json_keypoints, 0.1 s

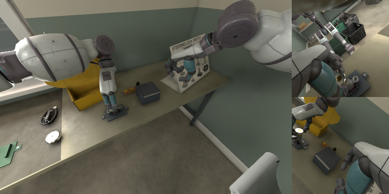R 542 -348 202, 1 0 -100, 97 25 1, 13, tips 24 35 133, 26 82 135, 9 54 92. L 643 -46 92, 0 0 -100, 99 -15 0, 35, tips 22 -30 153, 33 -85 154, 9 -85 155. Base. Camera 249 -37 485, 63 -32 -71, -46 -89 0
{"right": {"points": [541.0, -348.2, 322.0, 525.8, -352.2, 201.9, 557.5, -343.9, 202.1], "thumb": [24.2, 34.9, 133.2], "index": [25.7, 81.7, 135.4], "middle": [8.8, 54.3, 92.4]}, "left": {"points": [643.1, -45.7, 212.0, 669.8, -50.4, 92.0, 615.8, -41.9, 92.0], "thumb": [21.7, -29.6, 153.4], "index": [33.4, -84.6, 154.4], "middle": [8.8, -84.8, 154.7]}, "base": [0.0, 0.0, 0.000]}

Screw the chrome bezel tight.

{"right": {"points": [541.0, -347.9, 322.0, 525.8, -351.9, 201.9, 557.5, -343.6, 202.1], "thumb": [24.3, 34.2, 133.1], "index": [25.5, 82.1, 135.0], "middle": [8.8, 54.2, 91.9]}, "left": {"points": [642.6, -44.7, 212.4, 672.4, -39.1, 92.4, 612.6, -51.2, 92.5], "thumb": [21.7, -26.6, 153.3], "index": [33.4, -87.5, 154.4], "middle": [8.8, -88.3, 154.7]}, "base": [0.0, -0.1, 0.000]}
